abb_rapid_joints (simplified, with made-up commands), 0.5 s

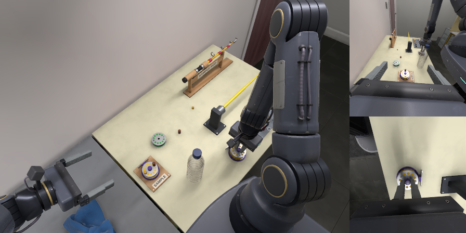R joints 31 39 -18 133 33 -6 15, 238 -363 46, 0 0 -100, 100 -3 0, 15. L joints 7 41 -8 99 54 74 42, 456 87 277, -8 -93 -35, -100 8 2, 110. Torso joints 541. Base. Camera 122 108 882, 41 -40 -82, -73 -69 -2
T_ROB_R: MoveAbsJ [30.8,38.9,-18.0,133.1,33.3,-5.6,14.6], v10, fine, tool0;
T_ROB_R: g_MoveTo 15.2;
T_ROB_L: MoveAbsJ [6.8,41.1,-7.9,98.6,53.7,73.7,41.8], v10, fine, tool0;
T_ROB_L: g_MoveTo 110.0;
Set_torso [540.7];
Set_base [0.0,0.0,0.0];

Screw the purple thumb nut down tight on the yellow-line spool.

T_ROB_R: MoveAbsJ [41.6,38.1,-6.2,133.6,58.0,-11.6,47.0], v100, fine, tool0;
T_ROB_R: g_MoveTo 7.4;
T_ROB_L: MoveAbsJ [6.8,41.0,-7.9,98.6,53.7,73.7,41.8], v10, fine, tool0;
Set_base [0.2,0.0,0.0];
